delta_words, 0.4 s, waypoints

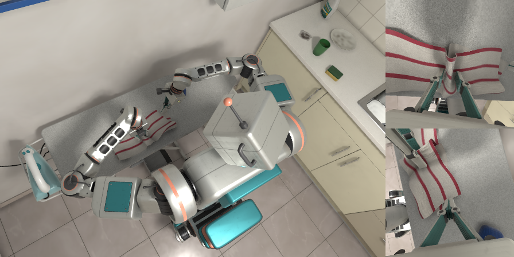R 49 1213 648, -26 95 -16, -52 0 85, 0. L -56 1237 506, 14 99 9, 82 -16 55, 34. Camera 2141, 15 90 41, 99 -17 0

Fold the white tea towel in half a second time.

R left 30 up 5 away 1 open 1 L right 1 down 3 tipaway 0 close 1
